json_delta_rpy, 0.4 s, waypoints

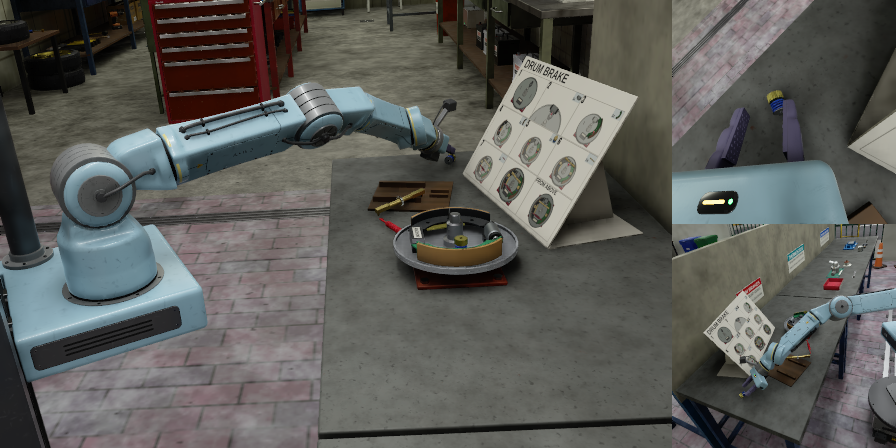R 906 211 43, 80 32 -51, 37 -93 0, 41. Base. Camera -54 -1118 580, 40 82 -40, 89 -46 -7

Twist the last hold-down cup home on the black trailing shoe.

{"arm": {"position": {"x": 14.1, "y": 1.2, "z": -24.1}, "rotation": {"roll": 0.1, "pitch": -0.4, "yaw": 1.4}}}
